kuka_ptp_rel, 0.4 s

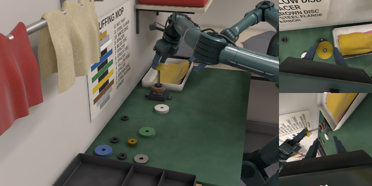R joints 104 69 -115 133 -135 21 -44, 447 -122 113, 59 66 -46, -31 -35 -89, 50. L joints 107 16 -98 81 89 -71 -133, 575 2 156, 41 -15 -90, -35 -94 0, 54. Torso joints 276. Base. Camera 229 1330 700, 28 -85 -44, -95 -30 -1

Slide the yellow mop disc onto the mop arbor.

R: PTP_REL {A1 0.04, A2 -0.04, A3 -0.03, A4 -0.05, A5 0.09, A6 -0.02, A7 -0.05}
L: PTP_REL {A1 -0.45, A2 0.05, A3 -0.20, A4 0.16, A5 -0.42, A6 0.37, A7 0.19}
L: GRIP(52.4)
